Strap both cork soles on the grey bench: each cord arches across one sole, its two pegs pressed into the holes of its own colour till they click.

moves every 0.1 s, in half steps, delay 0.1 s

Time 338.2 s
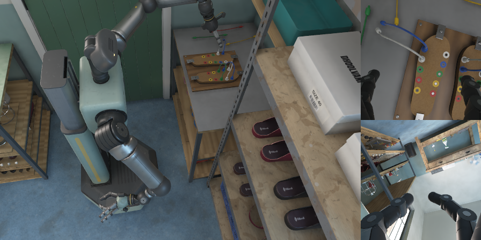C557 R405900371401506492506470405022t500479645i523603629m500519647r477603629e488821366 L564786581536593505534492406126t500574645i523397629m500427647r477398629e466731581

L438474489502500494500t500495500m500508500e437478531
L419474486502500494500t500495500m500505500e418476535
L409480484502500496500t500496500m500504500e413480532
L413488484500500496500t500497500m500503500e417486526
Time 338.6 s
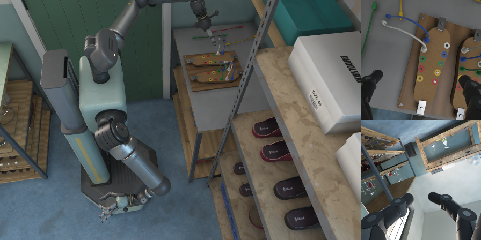C557 R405900371401506492506470405022t500479645i523603629m500519647r477603629e488821366 L550781579539592507533493406118t500569645i523397629m500433647r477398629e449727589

L424494487500500496500t500497500m500503500e429496521
L438496489e445500514
L456498492500500500500t500492502i500502501m500514502r500502502e464500508
L470498493500500500500t500501500i500500499m500500499r500499500e476500505
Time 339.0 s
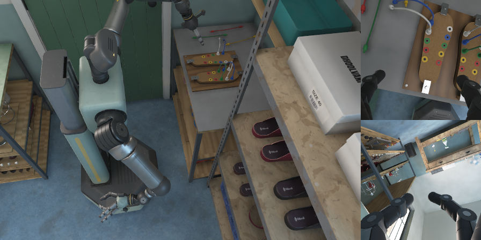C557 R405900371401506492506470405022t500479645i523603629m500519647r477603629e488821366 L535780576542591507533492406112t500566646i523397629m500437647r477398629e436727593

L484498495t500499500i500500499m500504500
Lt500501499i500498499m500494499
Lt500500499i500500501
Li500500501
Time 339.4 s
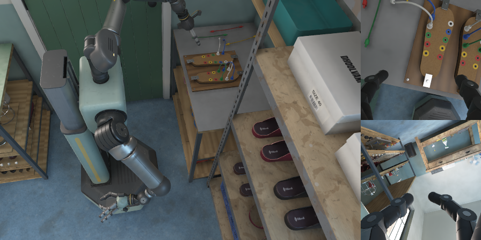C557 R405900371401506492506470405022t500479645i523603629m500519647r477603629e488821366 L532780576542591507533492406107t500565646i523397628m500440647r477398630e434727593

Li500501501 B501500500
B508500500
B521500500
B535500500
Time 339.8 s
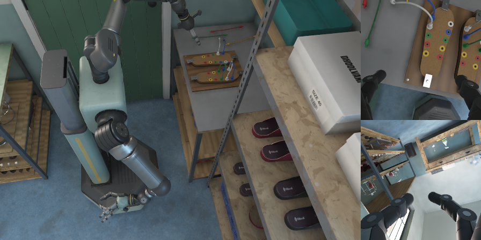C557 R407900371401507492506470405022t500479645i523603629m500519647r477603629e492821367 L533780576542590507533492406109t500564645i523398630m500437647r477398630e439727594

B546500499
B552501499
B553501499
B549500499
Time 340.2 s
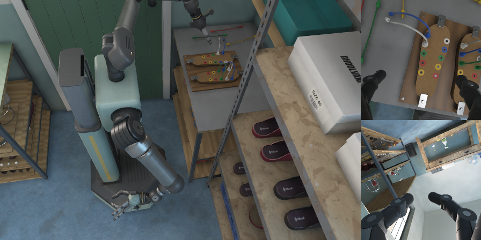C557 R427900375401506492506470405022t500479645i523603629m500519647r477603629e513821371 L555780580542591507533492406109t500564645i523398630m500437647r477398630e460727597

B540500500
B529500500
B514500500
hold
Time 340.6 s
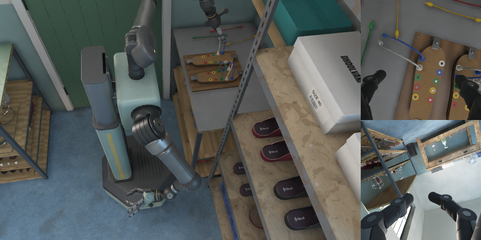C557 R442900377401506492506470405022t500479645i523603629m500519647r477603629e525821372 L570781582541591507533492406109t500564645i523398630m500437647r477398630e472727599

hold
hold
hold
hold
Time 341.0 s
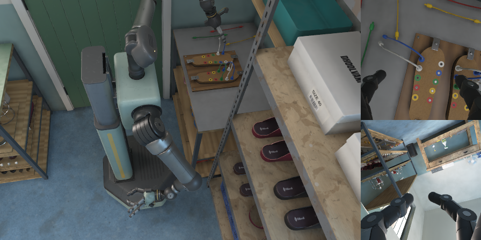C557 R442900377401507492506470405022t500479645i523603629m500519647r477603629e525821372 L570780582542591507533492406109t500564645i523398630m500437647r477398630e473727599

hold
hold
L498496502494486500500t500499500e500492498
L502494508486470497500t500496500m500503500
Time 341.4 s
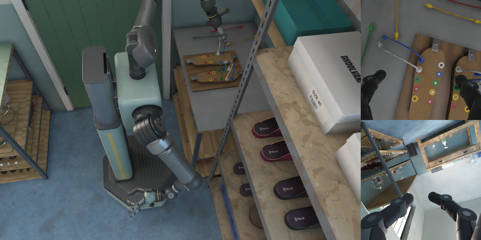C557 R442900377401506492506470405022t500479645i523603629m500519647r477603629e526821373 L570780582542591507534491406109t500564645i523398630m500437647r477398630e473726599

L503492514480454497500t500492500m500507500e498492498
L503492520474442497500t500490500m500510500e500494498
L503490522470434495500t500491500m500511500e502498498
L503492522470432495500t500493500m500511500
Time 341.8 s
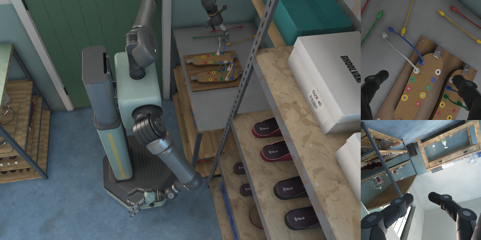C557 R442900377401506492506470405022t500479645i523603629m500519647r477603629e526821373 L571779586541591507565476428095t500557645i523398630m500445647r477398630e472726599

L503492524470432497500t500494500m500511500e506494496
L505490524470432497500t500494500m500511500e504486494
L505490524470432497500t500493500m500511500e504488494
L503494526470430497500t500492500m500512500e508496496
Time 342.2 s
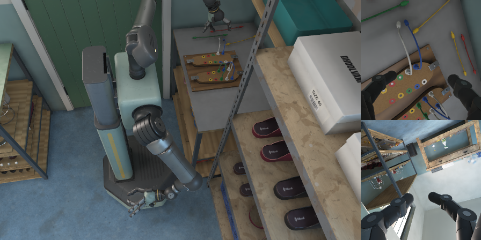C557 R442900377401506492506470405022t500479645i523603629m500519647r477603629e526821372 L573778592540591507590462477076t500551645i523398630m500457647r477398630e473724598

L503494526470430497500t500492500m500512500e510500498
L505494524472430497500t500492500m500512500e510500498
L505496524472430497500t500492500m500511500e512500499
L505498526472430497500t500491500m500506500e512500497
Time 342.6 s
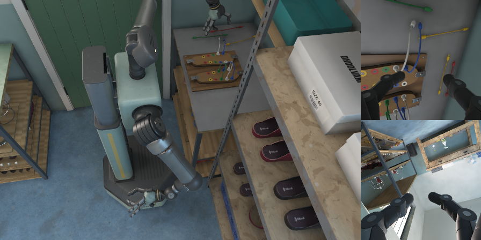C557 R442900377401506492506470405022t500479645i523603629m500519647r477603629e526821373 L574777598539592508586461534054t500543645i523398630m500471647r477398630e475724598

L503500526472430497500t500490500m500505500e512498497
L503500524472428497500t500488500e508490494
L505500524472430497500t500488500e510488492
L505502526472430497500t500489497i500501500m500517494r500501500e512496495
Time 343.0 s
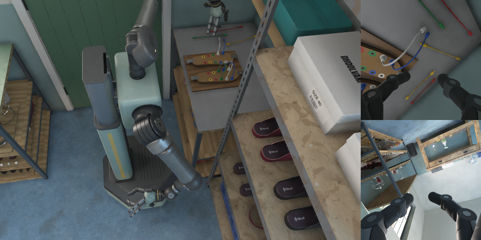C557 R442900378401506492506470405022t500479645i523603629m500519647r477603629e526821373 L575777604537593508554471579038t500532646i523398630m500477647r477398630e477722597

L505506524474430497500t500498500i500499499m500500499r500499499e514502497
L503508524476430497500t500498500i500499499e518502497
L503510522476428499500t500499501r500497498e520502495
L503512522476428499500i500497497r500496497e522504495
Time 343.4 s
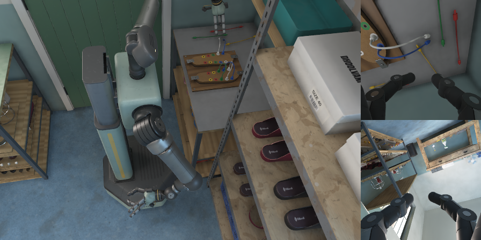C557 R442900377401506492506470405022t500479645i523603629m500519647r477603629e526821373 L576779610535593509504489599029t500526645i523400631m500480645r477400632e480723596

L503516522476428499500m500498501r500498498e522506495
L503522522478428499500e522506495
L503528522480428499500i500497497r500499499
L501534522482426501500
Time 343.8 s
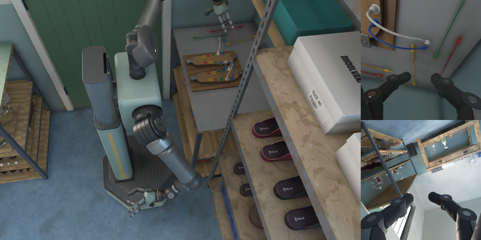C557 R442900378401506492506470405022t500479645i523603629m500519647r477603629e526821373 L577784615530595511451506587030t500525645i523400631m500476647r477399631e485724595

L501542520484430501500
L503548520486434501500
L503554518490446502500
L505556512494462502500
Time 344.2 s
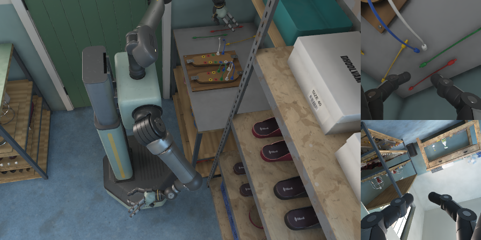C557 R442900378401506492506470405022t500479645i523603629m500519647r477603629e526821373 L578794620523596513415513551030t500525645i523400631m500476647r477398630e491729594

L504548508498478500500
L504532506500490500500
L500514502
L500502498
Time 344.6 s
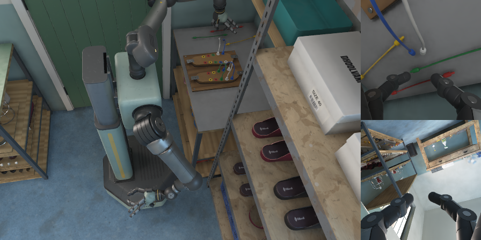C557 R442900378401506492506470405022t500479645i523603629m500519647r477603629e526821373 L579803622520597515408513537030t500524645i523400631m500476647r477398630e494732594

hold
hold
L495512484504504500500
L491526472508510502500e490504506
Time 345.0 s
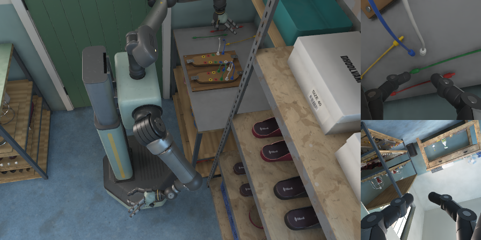C557 R442900377401506492506470405022t500479645i523603629m500519647r477603629e526821373 L579805621520597515409513538030t500524645i523400631m500476647r477398630e493732595

L489530468510510504500e492504504
L491524472510508504500e498504502
L495514484506506502500
L498504494
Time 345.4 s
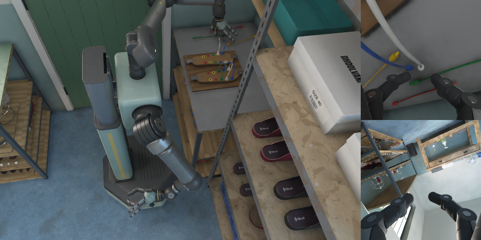C557 R442900377401506492506470405022t500479645i523603629m500519647r477603629e526821373 L577810616519596520411508545030t500524645i523400631m500476647r477398630e492733596

hold
hold
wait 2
L500510500
L502522502t500498500i500498498m500502500r500499499
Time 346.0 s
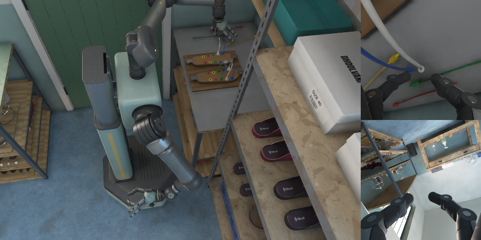C557 R442900377401506492506470405022t500479645i523603629m500519647r477603629e526821373 L577811616519596520411508545030t500524645i523400631m500476647r477398630e492734596

L504528504t500497499m500504499
L504524504t500491497i500500499m500513496r500501501
L502516502t500497500i500497497m500502500r500499499
L500508500t500495499i500497497m500506499
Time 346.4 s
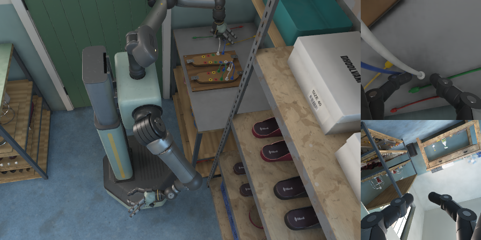C557 R442900378401506492506470405022t500479645i523603629m500519647r477603629e526821373 L578817617518596520411508545019t500520644i523402633m500483645r477399631e493736596

L500502498t500488496i500498499m500516494r500501501
Lt500501501i500498498m500498501r500497498
Lt500502501i500496496m500496502r500498498
Lt500494499i500498498m500508498r500499499
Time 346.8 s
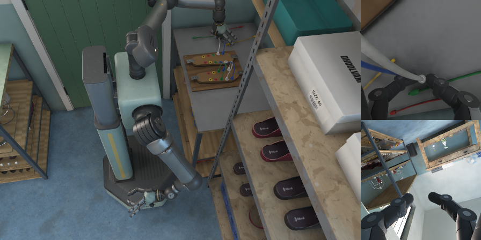C557 R442900377401506492506470405022t500479645i523603629m500519647r477603629e526821373 L579818617519596520411508545012t500516644i523401632m500487644r477400631e493736596

Lt500483493i500504503m500526488r500502502
Lt500474487i500506505m500537477r500505504
Lt500475487i500506505m500534478r500507505
Li500506505r500507505
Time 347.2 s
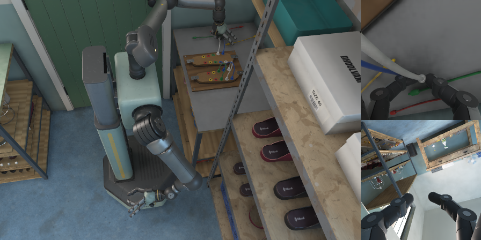C557 R442900377401506492506470405022t500479645i523603629m500519647r477603629e526821373 L579818617519596520411508545006t500514643i523404634m500490644r477403634e493736596

Li500507505r500507505
Li500507504r500507504
Li500506504r500507504
L498494498502500500500i500506504r500506504
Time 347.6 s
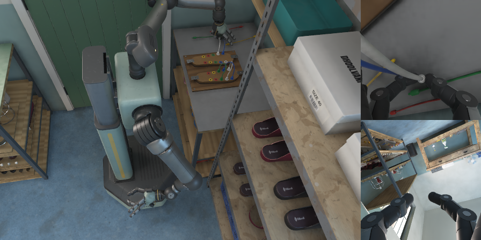C557 R442900377401506492506470405022t500479645i523603629m500519647r477603629e526821373 L579818617519596520411508545006t500514643i523411640m500490644r477412640e493736596

L502476494504508502500i500507504r500507504
L507454486506520502500i500504502
L513434475510538506500r500502501
L518422465516552511500i500502501r500501500e517456477
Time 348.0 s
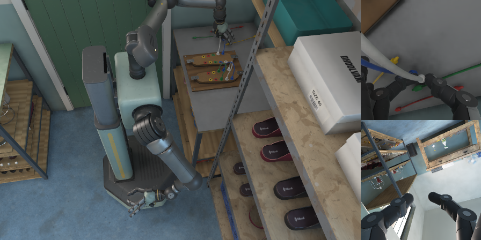C557 R442900378401506492506470405022t500479645i523603629m500519647r477603629e526821373 L580812615519596521416505554006t500514643i523417643m500490644r477419644e494732594

L520426461517560513500e521452473
L518436459517566513500e517458475
L516444457517568513500i500502501r500503501
L514452457517568513500
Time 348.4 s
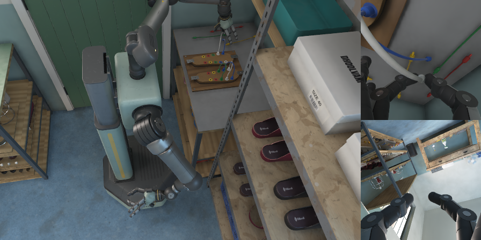C557 R442900377401506492506470405022t500479645i523603629m500519647r477603629e526821372 L584797607521595524451489586006t500514643i523419644m500490644r477419644e497723589

L512458456516570511500
L508464456516572509500
L504470458514570507500
L502474456514572505500e484482499
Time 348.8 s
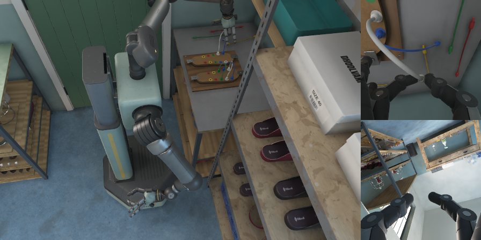C557 R442900377401506492506470405022t500479645i523603629m500519647r477603629e526821372 L587788598526594523502475597006t500514643i523420644m500490644r477422645e496719588

L500482456514570503500
L496486456516572501500
L494492458516572501500
L494496460518570499500
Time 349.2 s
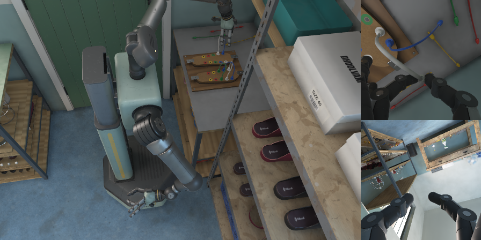C557 R442900377401506492506470405022t500479645i523603629m500519647r477603629e526821372 L587785589534592518546467582006t500514643i523420645m500490644r477422645e491717589

L494500462520570499500e476500511
L492502462524572499500
L490506464526570499500
L489510466528568499500
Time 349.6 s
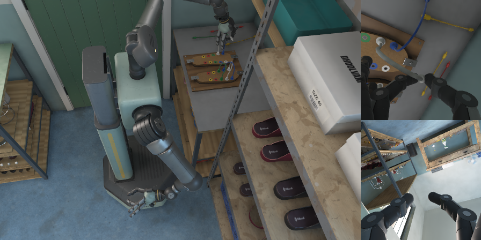C557 R442900377401506492506470405022t500479645i523603629m500519647r477603629e526821372 L586785580542590512583456535006t500514643i523420645m500490644r477422645e485718593

L489512468532566501500e496514508
L489516468534564503500
L489522470538562504500
L489524470540560506500e512504499
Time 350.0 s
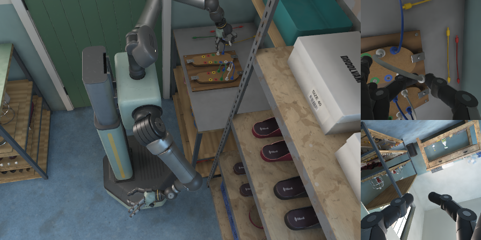C557 R442900377401506492506470405022t500479645i523603629m500519647r477603629e526821372 L584789573546588511588456481006t500514643i523420645m500490644r477422645e484720594

L489528470542558508500e522506495
L489532468546556510500e533500487
L491536470548552512500e541486476
L493538472547546514500
